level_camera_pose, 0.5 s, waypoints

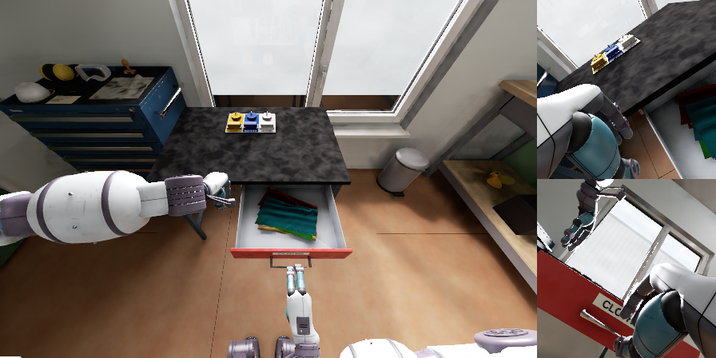R 81 679 112, 1 58 82, -1 -82 58, 29, tips 21 34 153, 30 83 154, 6 83 154. L -163 563 343, 0 100 2, -2 2 -100, 33, tips 21 -31 153, 30 -85 154, 6 -85 154. Base. Head 0 52. Camera 1418, 0 79 62, 100 0 0
R520670278501558582499418558029t500500500i500500500m500500500 L459641336500600502498502400033t500500500i500500500m500500500 B500500500 E500500

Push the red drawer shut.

R520670278501558582499418558028i500499500m500499500 L439635341500600504499504400034i500501500
